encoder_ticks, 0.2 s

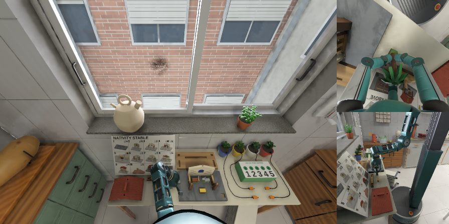R joints -39 5 80 -39 -93 -77, 362 137 54, 0 0 -100, -44 90 0, 8, tips 0 -11 151, 11 6 152, -12 7 152. Torso joints 789. Base. Head 25 43. Camera 105 35 949, 66 31 -68, 42 -91 0
1609,2102,2953,1607,987,1172,8,0,-11,151,11,6,152,-12,7,152,789,0,0,2048,2334,2538

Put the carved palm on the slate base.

1609,2096,2994,1605,959,1150,0,0,0,145,-5,-3,142,4,-2,143,789,0,0,2048,2333,2538
